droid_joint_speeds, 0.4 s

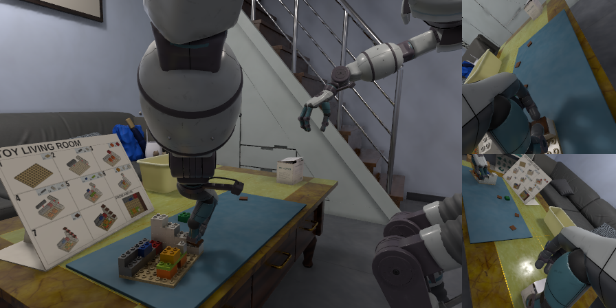R joints 80 97 -68 119 106 -34 -36, 543 -458 276, 0 0 -100, 70 71 0, 50, tips 22 23 153, 30 93 155, 6 93 154. L joints 104 74 -116 111 61 -11 -19, 556 340 50, 20 9 -98, -42 91 0, 0, tips 24 -44 134, 27 -73 136, 9 -54 93. Torso joints 288. Camera 105 865 369, 55 -82 -16, -83 -56 1

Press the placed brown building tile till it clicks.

[0.00, 0.00, 0.00, 0.00, 0.00, 0.00, 0.00, 0.58, 0.000, 0.000, 0.000, 0.000, 0.000, 0.000, 0.000, 0.000, 0.000, -0.48, 0.02, 0.52, 0.04, -0.94, -0.19, 1.04, 1.00, 0.001, -0.006, -0.002, 0.002, 0.007, -0.003, 0.000, 0.000, -0.003, 0.001]
